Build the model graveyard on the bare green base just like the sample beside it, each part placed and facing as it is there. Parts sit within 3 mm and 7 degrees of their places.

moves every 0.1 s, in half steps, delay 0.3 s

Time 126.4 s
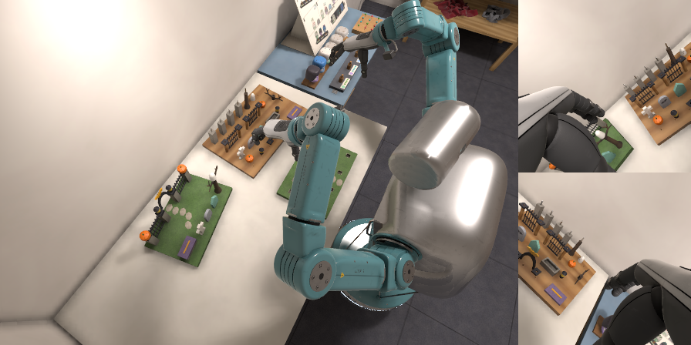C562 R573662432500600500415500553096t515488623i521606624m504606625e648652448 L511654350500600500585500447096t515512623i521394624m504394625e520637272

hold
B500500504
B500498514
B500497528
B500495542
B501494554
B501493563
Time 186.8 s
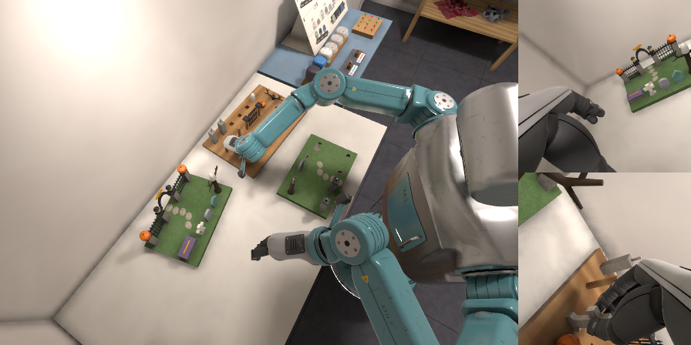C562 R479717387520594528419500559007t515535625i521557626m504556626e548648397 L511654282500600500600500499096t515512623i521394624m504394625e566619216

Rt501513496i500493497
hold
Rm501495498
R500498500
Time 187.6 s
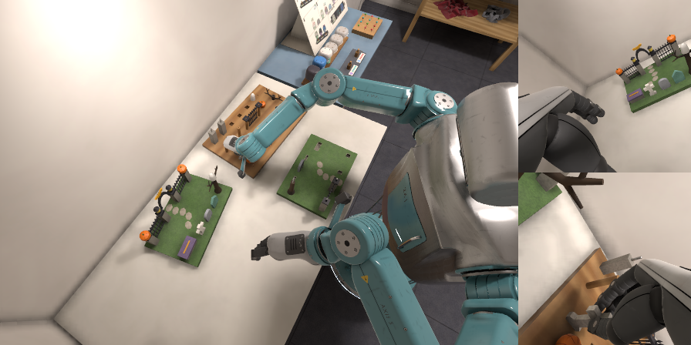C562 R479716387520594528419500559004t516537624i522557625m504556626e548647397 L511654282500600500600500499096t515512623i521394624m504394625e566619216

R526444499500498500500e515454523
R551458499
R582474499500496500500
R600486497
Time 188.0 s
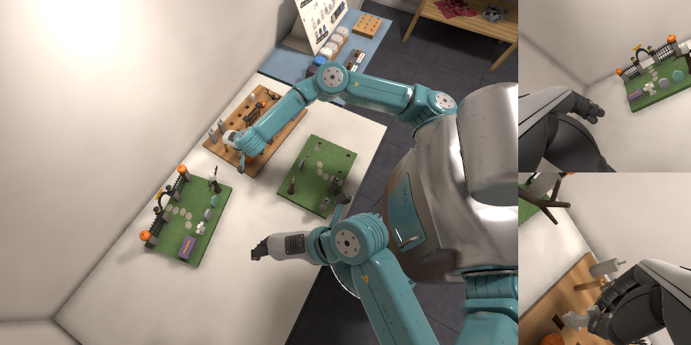C562 R480706387520594528419500559004t516537624i522557625m504556626e550640400 L511653282500600500600500499096t515512623i521394624m504394625e566619216

R609494495500496500500e539472561
R611500495500496498500e535478550
R614504496500496498500e532486546
R614508496500496498500e531492540 Le500500500
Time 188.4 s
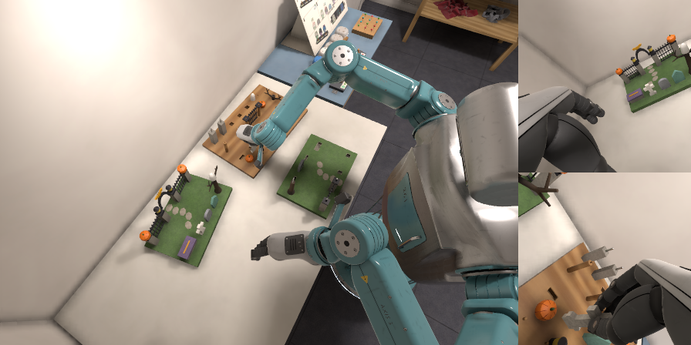C562 R500701387518594528417499556004t516537624i522557625m504556626e557633413 L511653282500600500600500499096t515512623i521394624m504394625e567619216

R612512497500496498500e527496533
R609518495e520502528
R600528497502498498500e510512520
R585536496502496498500e500514510
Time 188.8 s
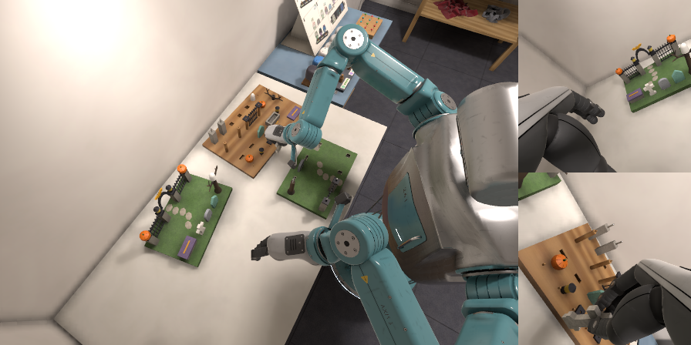C562 R524702386517594529415499553004t516537624i522557625m504556626e564631422 L511654282500600500600500499096t515512623i521394624m504394625e567619216

R557540498
R530536498
R512524498500500498500
hold
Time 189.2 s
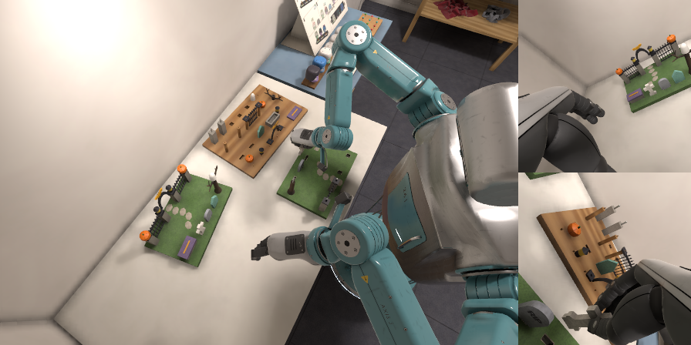C562 R541709385516594530414499551004t516537624i522557625m504556626e565634424 L511654282500600500600500499096t515512623i521394624m504394625e566619216

hold
hold
R500502500502496498500
R500504498504490497500t501512496m500494497
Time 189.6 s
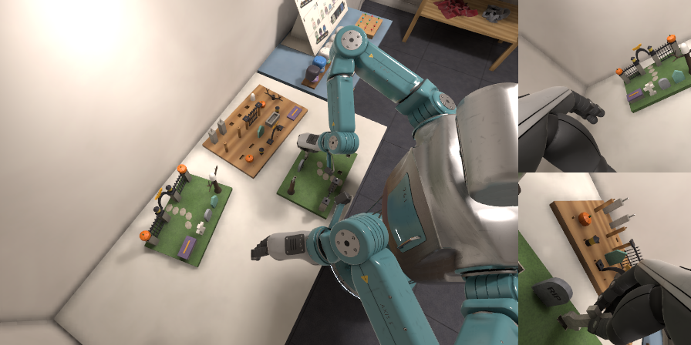C562 R543712385517594530414500551004t516537624i522557625m504556626e564636424 L511654282500600500600500499096t515512623i521394624m504394625e566619216

R500506498505488497500
R500508498
R500510500
R500512500
R500510500
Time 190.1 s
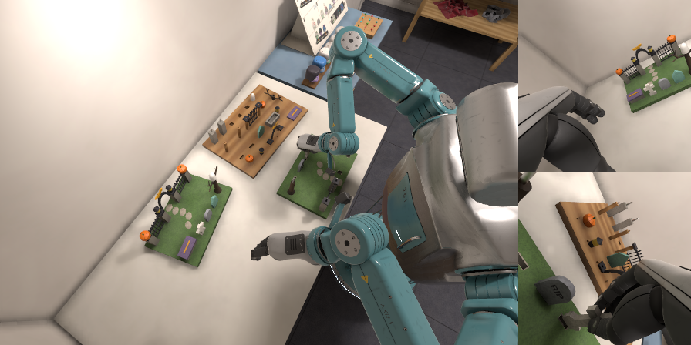C562 R543713385517593533411500545004t516537624i522557625m504555625e563636423 L511654282500600500600500499096t515512623i521394624m504394625e566619216

R500510500
R500510500
R500512500
R500508500
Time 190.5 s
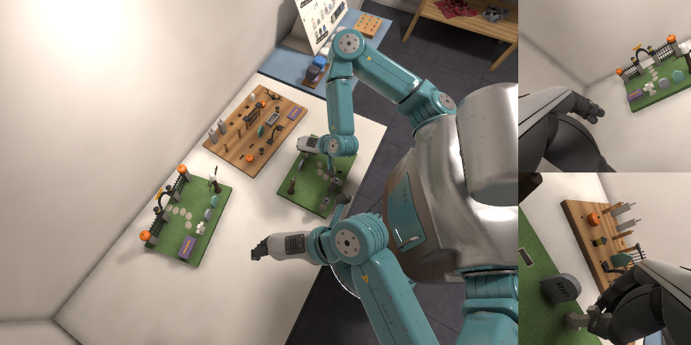C562 R543715385517593533411500545004t516537624i522557625m504555625e563637423 L511654282500600500600500499096t515512623i521394624m504394625e566619216

R500504500
hold
hold
R500500500t501506498i499496499m500497499
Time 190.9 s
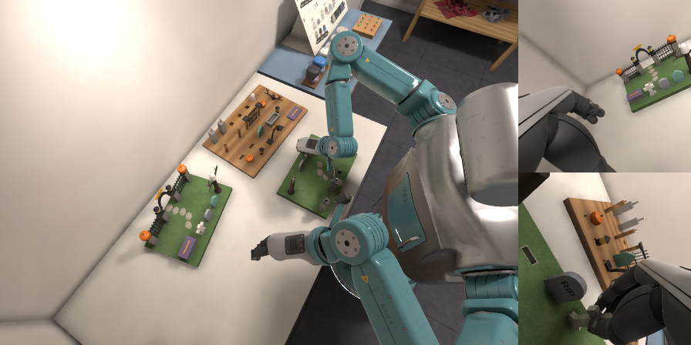C562 R543717385517593533411500545004t516537624i521557625m504555625e562638422 L511654282500600500600500499096t515512623i521394624m504394625e566619216

Rt501500500i500500501m500499500
R500498500t500499500i500501500m500501500
Rt500499500i500502500m500502500
R500496500t500498499i500502499m500503499
R500492500t500498500i500503500m500503500
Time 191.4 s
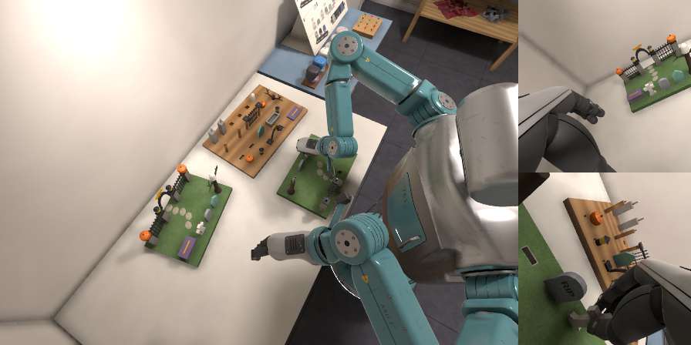C562 R543716385517593533411500545007t516535625i521558626m504556626e562638422 L511654282500600500600500499096t515512623i521394624m504394625e566619216

R500478500t500492500i500508500m500509500
R496462501t500488500i500514500m500514500e511472506
R483446508498500502500t500484500i500516500m500516500e524464515 Le500500500
R464440516495502507500i500510500e534470524
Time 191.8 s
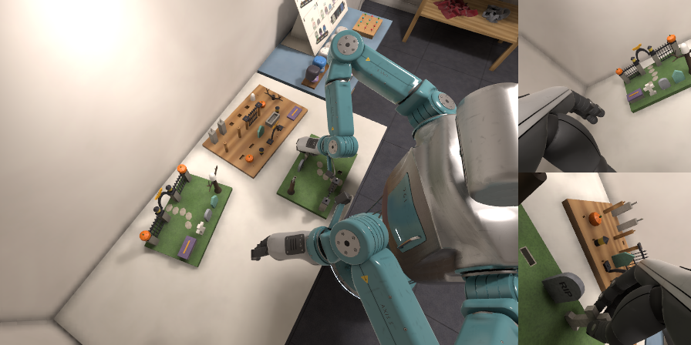C562 R543713385517593533411500545019t516530624i521564625m504563625e563637423 L511654282500600500600500499096t515512623i521394624m504394625e566619216

R438446527494502509500e537476529
R415464534492504510500i500501500
R400476539492504512500
R398484542493504514500
